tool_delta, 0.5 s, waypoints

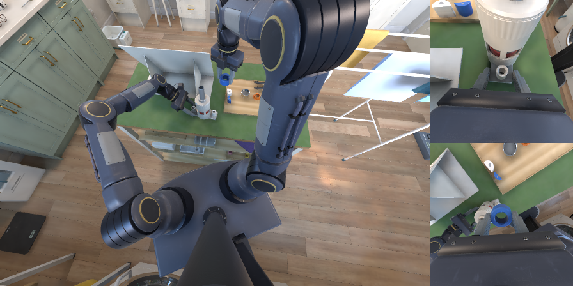R 44 449 481, 1 100 0, 82 0 -57, 46. L -120 680 485, 69 70 -17, -24 0 -97, 51. Base. Camera 698, 0 92 38, 100 0 0

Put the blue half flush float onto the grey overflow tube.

R446425457500500493490 L499500502501500500490 B500500500
